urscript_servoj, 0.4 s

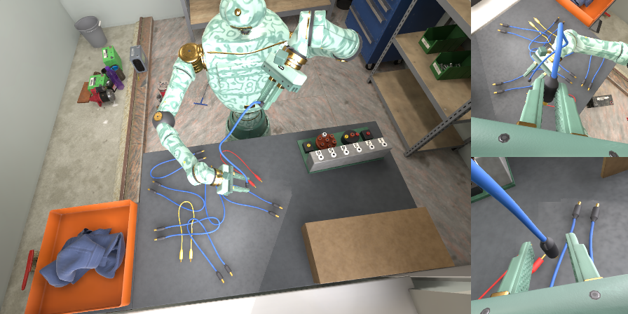R joints 83 33 -77 68 -74 66 -82, 620 -81 114, 11 82 -56, 99 -13 0, 40. L joints 130 17 -71 67 -102 102 -29, 526 -4 499, 33 -57 -75, -86 -51 0, 14. Torso joints 311. Base. Camera 956 -96 1028, -46 -1 -89, 11 99 -7
servoj([1.4408, 0.5693, -1.3355, 1.1801, -1.2926, 1.1595, -1.4384]) # right
rq_move(163) # right
servoj([2.2713, 0.2908, -1.2475, 1.1676, -1.7732, 1.7718, -0.4999]) # left
rq_move(222) # left
set_torso([0.311])
set_base([0.000, 0.000, 0.0000])

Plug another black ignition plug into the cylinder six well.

servoj([1.4420, 0.5686, -1.3364, 1.1807, -1.2937, 1.1596, -1.4357]) # right
rq_move(255) # right
servoj([2.2709, 0.2917, -1.2467, 1.1688, -1.7733, 1.7706, -0.4990]) # left
rq_move(255) # left
set_base([0.000, 0.000, -0.0001])
